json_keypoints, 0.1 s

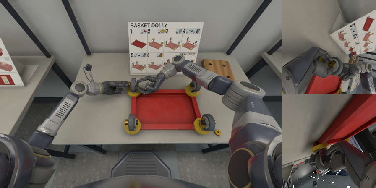R 492 10 86, 0 100 0, -75 1 -66, 18, tips 15 29 124, 24 62 126, 6 63 125, -10 42 56, -22 41 51. L 492 75 86, 0 -100 0, -66 0 75, 19, tips 14 -29 124, 24 -64 126, 6 -63 125, -10 -43 56, -22 -42 51. Base. Head 0 57. Camera 104 0 598, 54 0 -84, 0 -100 0
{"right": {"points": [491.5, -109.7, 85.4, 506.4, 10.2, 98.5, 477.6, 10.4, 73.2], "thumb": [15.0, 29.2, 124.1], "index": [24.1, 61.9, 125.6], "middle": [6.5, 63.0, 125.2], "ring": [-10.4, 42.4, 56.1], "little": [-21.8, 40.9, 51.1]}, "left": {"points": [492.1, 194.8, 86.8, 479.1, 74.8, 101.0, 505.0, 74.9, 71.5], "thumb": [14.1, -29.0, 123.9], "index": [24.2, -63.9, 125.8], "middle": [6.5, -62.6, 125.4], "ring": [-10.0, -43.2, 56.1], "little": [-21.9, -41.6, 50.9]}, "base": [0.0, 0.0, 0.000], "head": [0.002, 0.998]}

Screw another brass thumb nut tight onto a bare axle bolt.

{"right": {"points": [491.5, -108.6, 85.7, 497.8, 11.3, 96.3, 485.9, 11.4, 76.4], "thumb": [16.3, 46.5, 119.1], "index": [22.5, 53.2, 123.0], "middle": [5.7, 53.8, 121.7], "ring": [-10.6, 42.6, 55.8], "little": [-21.3, 40.9, 51.1]}, "left": {"points": [491.1, 193.8, 87.2, 482.6, 73.8, 106.0, 499.1, 73.9, 67.5], "thumb": [15.1, -27.0, 123.9], "index": [23.2, -65.9, 125.8], "middle": [6.5, -64.6, 125.4], "ring": [-10.1, -43.4, 56.0], "little": [-21.3, -40.8, 51.4]}, "base": [0.0, -0.1, 0.000]}
